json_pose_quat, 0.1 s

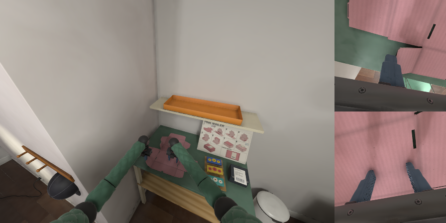R 826 7 15, 0 0 -100, -28 -96 0, 60. L 803 244 44, 0 1 -100, -28 -96 -1, 0. Base. Camera 151 10 910, 86 6 -50, 7 -100 0
{"right": {"position": [0.826, 0.007, 0.015], "rotation": [0.000, 0.990, -0.142, 0.000], "gripper": 0.060}, "left": {"position": [0.803, 0.244, 0.044], "rotation": [0.005, -0.990, 0.141, 0.001], "gripper": 0.000}, "base": [0.000, 0.000, 0.000]}

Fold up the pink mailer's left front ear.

{"right": {"position": [0.825, 0.006, 0.003], "rotation": [0.001, 0.990, -0.142, -0.001]}, "left": {"position": [0.798, 0.225, 0.056], "rotation": [0.000, -0.990, 0.142, 0.002]}}
